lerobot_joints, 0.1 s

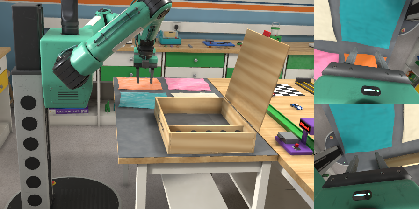R joints 132 5 -115 115 -56 54 6, 391 77 137, 1 9 -100, 100 -8 0, 53. L joints 129 68 -120 131 -72 82 -36, 413 290 136, 0 -8 -100, -100 8 0, 55. Torso joints 465. Base. Camera 175 -1674 628, 15 93 -33, 99 -14 5
{"right_j1.pos": 131.9, "right_j2.pos": 5.1, "right_j3.pos": -114.5, "right_j4.pos": 115.1, "right_j5.pos": -55.8, "right_j6.pos": 53.8, "right_j7.pos": 5.9, "right_grip.pos": 48, "left_j1.pos": 129.5, "left_j2.pos": 67.8, "left_j3.pos": -119.9, "left_j4.pos": 131.4, "left_j5.pos": -72.2, "left_j6.pos": 82.3, "left_j7.pos": -35.7, "left_grip.pos": 50, "t1.pos": 465.1, "forward.pos": 0.0, "left.pos": 0.0, "turn_left.pos": 0.0}

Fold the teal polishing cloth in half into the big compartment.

{"right_j1.pos": 130.9, "right_j2.pos": 4.5, "right_j3.pos": -116.0, "right_j4.pos": 115.8, "right_j5.pos": -57.6, "right_j6.pos": 51.9, "right_j7.pos": 6.9, "right_grip.pos": 48, "left_j1.pos": 127.5, "left_j2.pos": 68.0, "left_j3.pos": -120.6, "left_j4.pos": 132.1, "left_j5.pos": -74.6, "left_j6.pos": 80.7, "left_j7.pos": -35.3, "left_grip.pos": 50, "t1.pos": 465.0, "forward.pos": -0.1, "left.pos": -0.2, "turn_left.pos": 0.0}
